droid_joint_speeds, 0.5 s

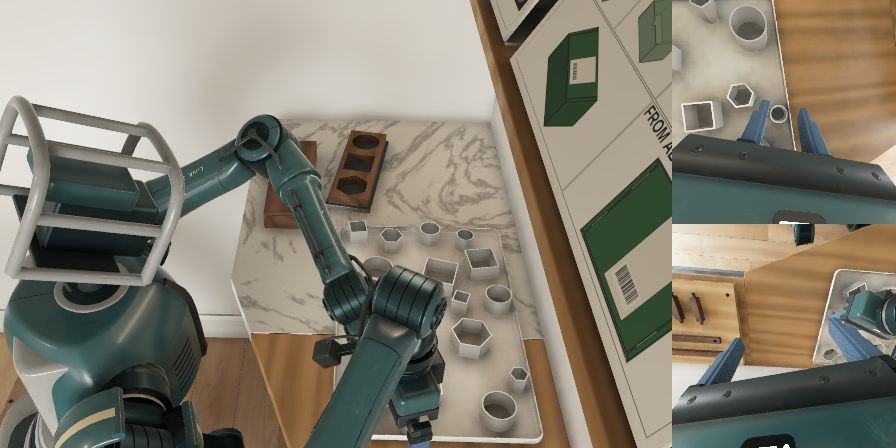R joints 144 57 -108 99 -56 113 -136, 370 -300 247, 0 0 -100, 0 100 0, 110. L joints 121 -5 -107 88 98 -55 -123, 450 -168 80, 39 -31 -87, -61 -79 1, 37. Torso joints 266. Base. Camera 162 -763 986, 21 73 -65, 96 -27 0

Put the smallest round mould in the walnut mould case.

[0.00, 0.00, 0.00, 0.00, 0.00, 0.00, 0.00, 0.00, -0.05, -0.01, -0.04, 0.02, -0.07, 0.05, 0.05, 0.66, 0.000, 0.000, 0.000, 0.000]
